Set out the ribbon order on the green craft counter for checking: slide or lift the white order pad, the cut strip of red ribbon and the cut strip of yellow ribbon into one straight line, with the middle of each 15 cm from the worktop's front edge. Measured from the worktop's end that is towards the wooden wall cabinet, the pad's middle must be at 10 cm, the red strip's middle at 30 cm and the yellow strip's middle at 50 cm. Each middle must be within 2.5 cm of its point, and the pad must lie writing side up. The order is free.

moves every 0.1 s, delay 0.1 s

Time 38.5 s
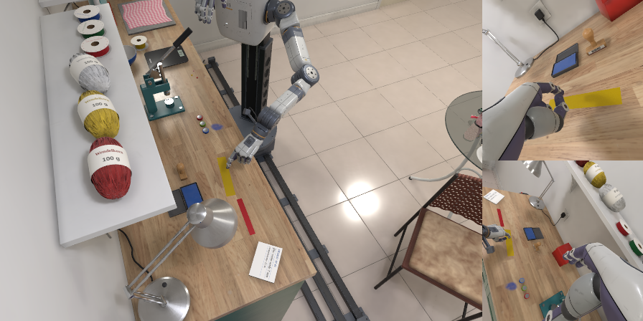C555 R476655526499600498452498412096t515488623i521606624m504606625r487607622l472604602e438641606 L501767444489599489572516568000t532422594i528390621m506460564r490462559l478463554e574732530

L519479507
L509488504
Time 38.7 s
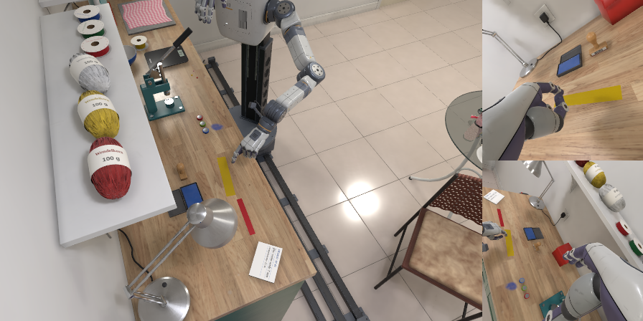C555 R477655526499600498452498412096t515488623i521606624m504606625r487607622l472604602e438641606 L506761446488599489572516568000t532422594i528390621m506460564r490462559l478463554e578731531

hold
Li501500500
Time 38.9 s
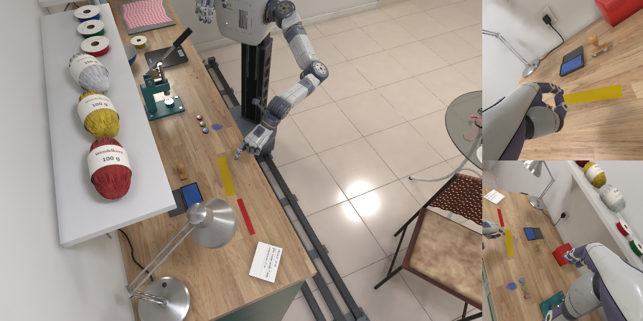C555 R476655526499600498452498412096t515488623i521606624m504606625r487607622l472604602e438641606 L507759446488599489572516568000t532422594i528390621m506460564r490462559l478463554e579730531

hold
hold
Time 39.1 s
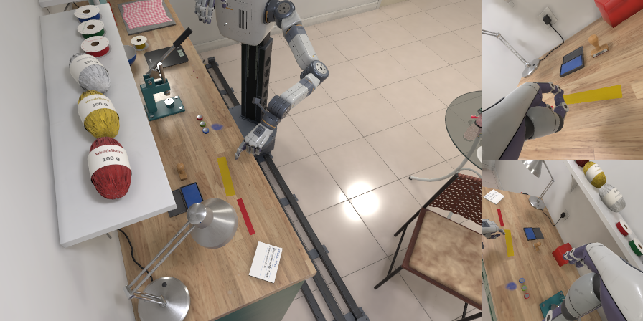C555 R476655526499600498452498412096t515488623i521606624m504606625r487607622l472604602e438641606 L507759446488599489572516567000t532422594i529390621m506460564r490462559l478463554e579730531

hold
hold
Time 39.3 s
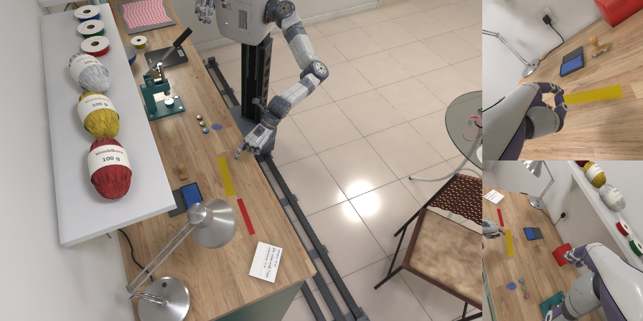C555 R477655526499600498452498412096t515488623i521606624m504606625r487607622l472604602e438641606 L507759446488599489572516567000t532422594i529390621m506460564r490462559l478463554e579730531

L500500500
hold
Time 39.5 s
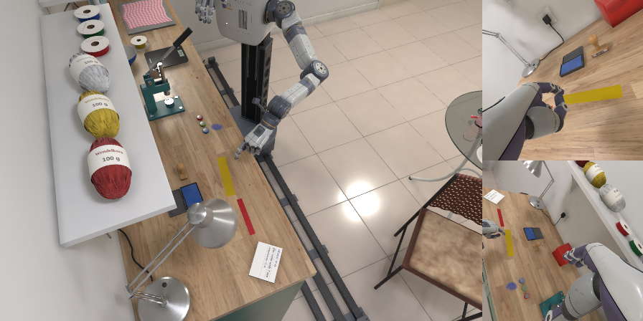C555 R476655526499600498452498412096t515488623i521606624m504606625r487607622l472604602e438641606 L507759446488599489572516567000t532422594i529390621m506460564r490462559l478463554e579730531

hold
hold
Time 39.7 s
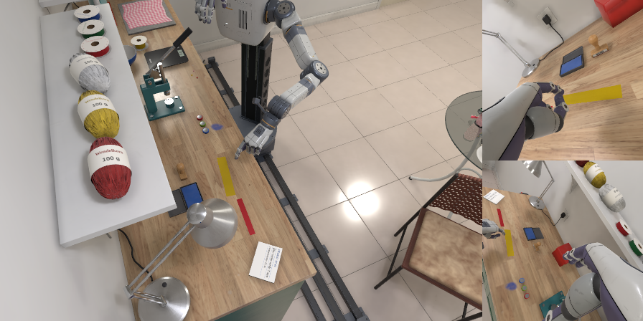C555 R476655526499600498452498412096t515488623i521606624m504606625r487607622l472604602e438641606 L507759446488599489572516567000t532422594i529390621m506460564r490462559l478463554e579730531

hold
hold
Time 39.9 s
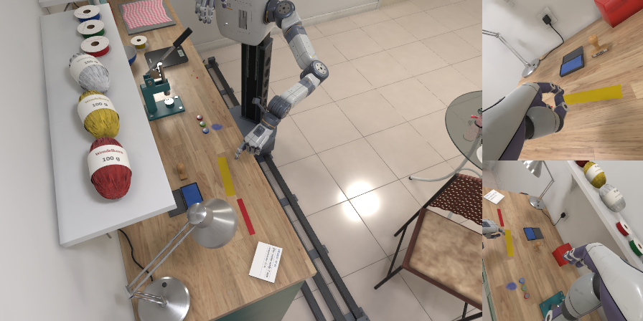C555 R476655526499600498452498412096t515488623i521606624m504606625r487607622l472604602e438641606 L507759446488599489572516567000t532422594i529390621m506460564r490462559l478463554e579730531

hold
hold
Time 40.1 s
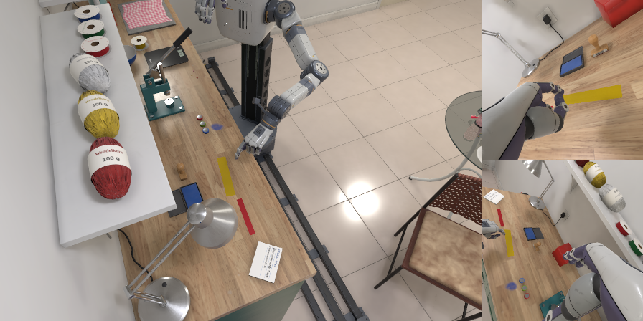C555 R476655526499600498452498412096t515488623i521606624m504606625r487607622l472604602e438641606 L507759446488599489572516567000t532422594i529390621m506460564r490462559l478463554e579730531

done
